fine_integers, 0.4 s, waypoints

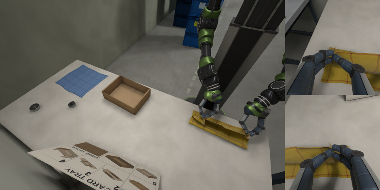R 471 -26 78, 67 8 -74, 11 -99 0, 0, tips 0 -7 143, 12 7 145, -12 6 145. L 446 182 78, 65 22 -73, 21 -97 -10, 0, tips 0 7 144, 12 -6 145, -12 -7 146. Base. Camera 969 -90 693, -54 -37 -76, -56 83 -2
47069,-2635,7764,-28853,-1553,-11194,0,0,-671,14323,1152,699,14522,-1151,565,14499,44632,18242,7769,-27623,-2364,-10646,0,0,693,14356,1151,-551,14539,-1152,-669,14561,0,0,0

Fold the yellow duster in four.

47177,-2731,7658,-29014,-1532,-10957,0,0,140,13956,1152,124,14278,-1152,97,14255,44759,18339,7673,-27638,-2391,-10582,0,0,-216,13951,1152,55,14308,-1151,-11,14298,181,1,0
